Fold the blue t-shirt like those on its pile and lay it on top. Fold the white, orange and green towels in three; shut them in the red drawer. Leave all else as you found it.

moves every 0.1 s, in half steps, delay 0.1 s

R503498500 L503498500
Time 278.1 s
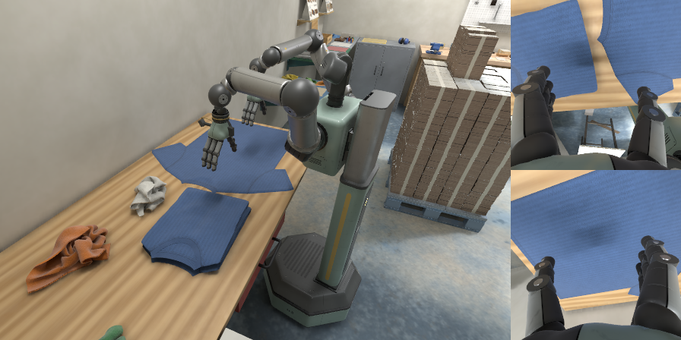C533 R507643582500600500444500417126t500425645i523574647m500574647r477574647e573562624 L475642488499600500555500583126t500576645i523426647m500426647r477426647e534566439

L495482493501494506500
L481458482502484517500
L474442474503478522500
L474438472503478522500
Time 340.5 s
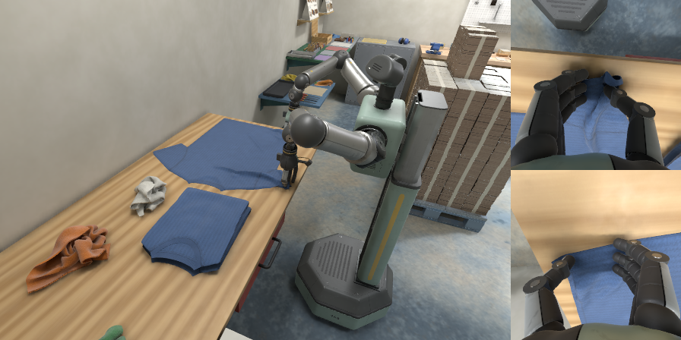C533 R558689629498600497461496408060t500457644i523535647m500535647r477535647e622592664 L542688515501600503461504408027t500522644i523480647m500478647r477478647e543592443

R505502507 L499502492t500512502i500498500m500499500r500499500
R505502507t500491500i500506500m500506500r500506500 L498504493t500514501i500495500m500496500r500495500
R505502507i500504500m500503500r500503500 L498502493i500497500
R505502507t500490500i500505500m500504500r500504500 L499502492t500515500i500494500m500494500r500493500
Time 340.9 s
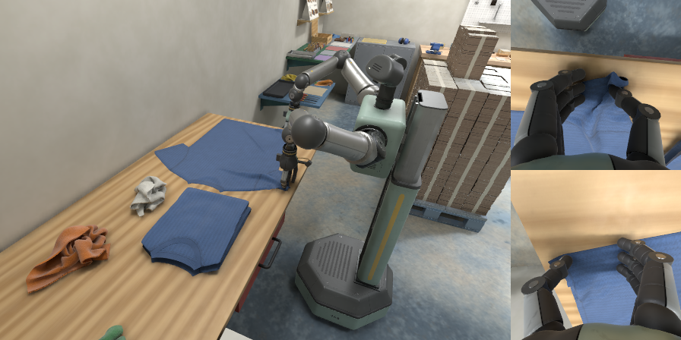C533 R559689630498600497461496408071t500454644i523541647m500542647r477541647e623592665 L541688514501600503461503408038t500530645i523475647m500475647r477475647e543593442

R505502507t500492500m500503500 L499502492t500511500i500497500m500497500r500497500
R505502507t500489500i500505500m500506500r500505500 Lt500512500i500494500m500494500r500495500
Rm500504500 L499502494t500513500i500492500m500492500r500493500
R503502505 Lt500516499i500490500m500490500r500490500
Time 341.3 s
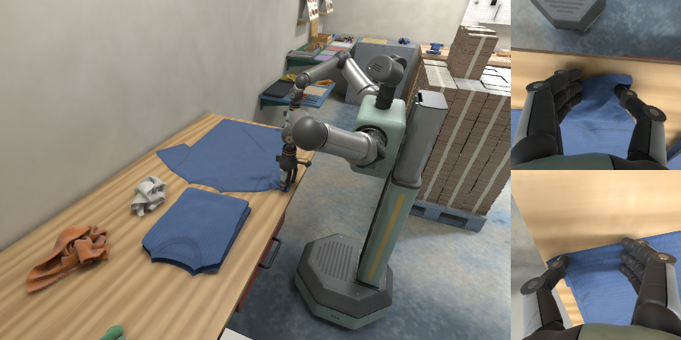C533 R559689631498600497461496408079t500449645i523545647m500546647r477545647e623592665 L541689513501600503461503408051t500538644i523470647m500470647r477470647e543593441

Rr500502500 Lt500519499i500489500m500489500r500488500
R503502502t500494500 Lt500519499i500491500m500490500r500490500
Rt500495500 Lr500491500
Lr500493500
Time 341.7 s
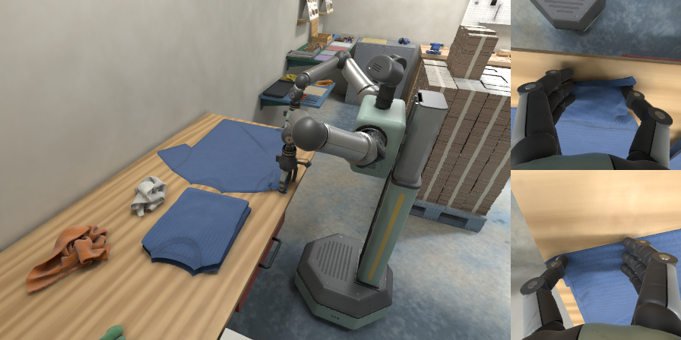C533 R559689631498600497461496408082t500448645i523547647m500547647r477547647e624592666 L541689513501600503461503408075t500551644i523458647m500458647r477458647e544593441

Rt500496499 Lt500508500i500498500
Rt500497499 Lt500497501i500502500m500503500r500503500
Lt500487501i500506500m500506500r500508500
Rt500498500 Lt500478499i500510499m500510499r500512499
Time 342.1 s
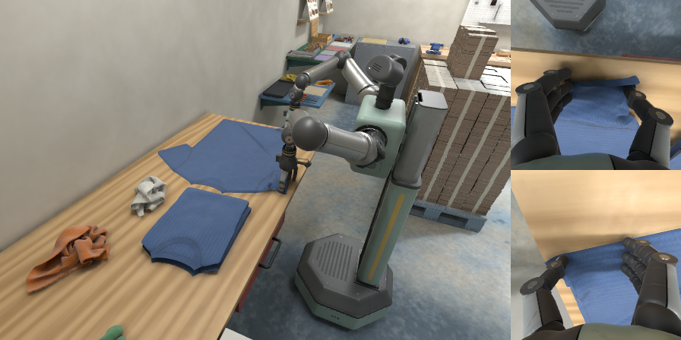C533 R559689631498600497461496408082t500448645i523547647m500548647r477547647e624592665 L541689513501600503461503408077t500552644i523457647m500457647r477455647e544593441

Rt500498500 Lt500477498i500511499m500511499r500512499
Rt500499500 Lt500485498i500509499m500509499r500510499
Lt500492500i500508500m500508500r500508500
Lt500496500i500507500m500507500r500508500
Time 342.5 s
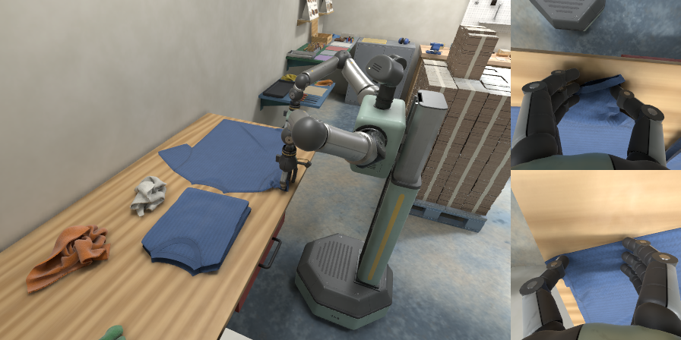C533 R559689631498600497461496408081t500448645i523547647m500548647r477547647e624592666 L541689512501600503461503408045t500530643i523469646m500468646r477468646e544593441

Rt500499500 Lt500499501
Rt500501500 Lm500504500
Li500502500r500503500
Lt500501501
hold
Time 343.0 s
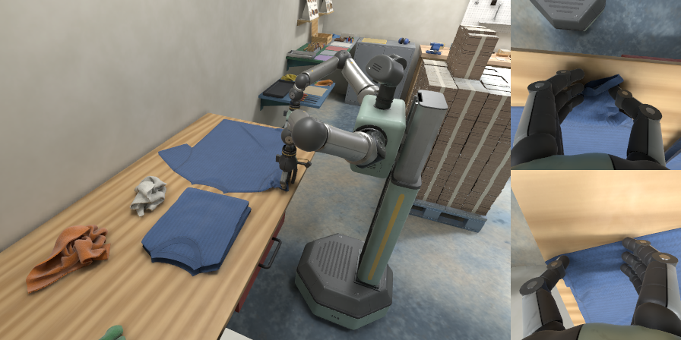C533 R560689631498600497461496408081t500449644i523547647m500548647r477547647e624592666 L541689512501600503461503408037t500529644i523475646m500474646r477474646e544593440

Rt500501501 Lt500502501
R501500498 L502500501m500501501
R497496490 L503494505
R494492482 L505488509i500500501
R495482483 L505482509
R499474492 L505474507
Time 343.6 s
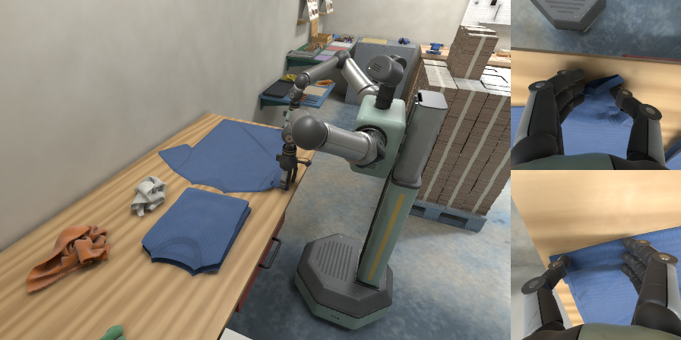C533 R559688630498600497461496408079t500451645i523547647m500548647r477547647e623592665 L541688514501600503461503408038t500530644i523475646m500475647r477475646e544593441

R501474496e502482491 L505472504
R502474497 L503474500i500496500m500496500r500496501
R501472498 L501474498t500504501i500492500m500492500r500492501e511486499
R500472500 L502474501t500507501i500489500m500489500r500489501e512484502
